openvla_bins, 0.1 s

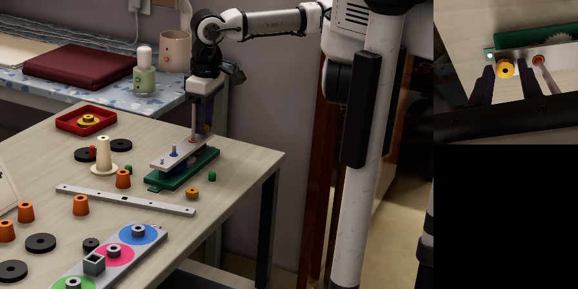R -29 -43 1602, -5 90 43, -38 38 -85, 34. Base. Camera 716, 4 -90 -43

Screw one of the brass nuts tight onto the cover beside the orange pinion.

128 128 128 128 129 128 0 128 128 128
